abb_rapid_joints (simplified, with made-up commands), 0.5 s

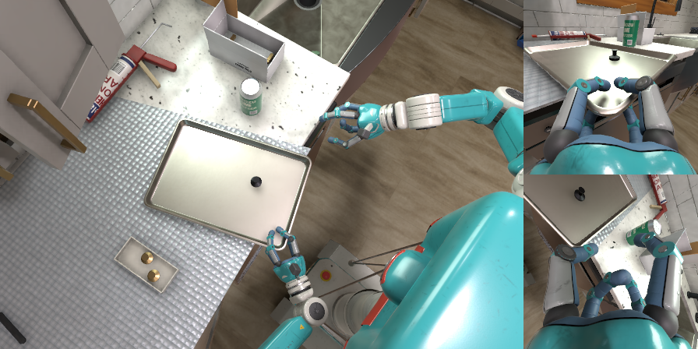R joints 20 53 -19 137 -136 68 -64, 442 -209 149, 67 44 -60, 54 -84 0, 50, tips 0 -32 123, 48 0 123, 0 31 124, 17 0 84. L joints 38 35 -97 110 -64 -72 -114, 396 62 9, 90 -44 2, -32 -62 72, 18, tips 0 15 122, 10 0 120, 0 -16 121, -16 0 121. Torso joints 527. Camera 314 233 1063, 19 -24 -95, -76 -65 1
T_ROB_R: MoveAbsJ [20.4,52.8,-19.5,137.0,-135.7,68.0,-63.7], v10, fine, tool0;
T_ROB_R: g_MoveTo 49.6;
T_ROB_R: Set_thumb [0.0,-31.7,123.3];
T_ROB_R: Set_index [48.4,0.0,123.3];
T_ROB_R: Set_middle [0.0,31.3,123.6];
T_ROB_R: Set_ring [17.4,0.0,84.1];
T_ROB_L: MoveAbsJ [38.1,35.5,-96.5,110.5,-64.1,-72.1,-114.0], v10, fine, tool0;
T_ROB_L: g_MoveTo 18.1;
T_ROB_L: Set_thumb [0.0,15.5,122.1];
T_ROB_L: Set_index [9.6,0.0,120.4];
T_ROB_L: Set_middle [0.0,-16.1,121.0];
T_ROB_L: Set_ring [-16.4,0.0,121.1];
Set_torso [527.4];

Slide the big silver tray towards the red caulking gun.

T_ROB_R: g_MoveTo 50.2;
T_ROB_R: Set_thumb [0.0,-32.3,123.2];
T_ROB_R: Set_index [48.4,0.0,123.4];
T_ROB_R: Set_middle [0.0,31.0,123.3];
T_ROB_R: Set_ring [17.4,0.0,84.0];
T_ROB_L: MoveAbsJ [38.1,35.4,-96.6,110.4,-64.5,-72.2,-113.9], v10, fine, tool0;
T_ROB_L: g_MoveTo 68.7;
T_ROB_L: Set_thumb [0.0,40.8,123.6];
T_ROB_L: Set_index [40.8,0.0,123.3];
T_ROB_L: Set_middle [0.0,-40.5,123.7];
T_ROB_L: Set_ring [-41.4,0.0,123.0];
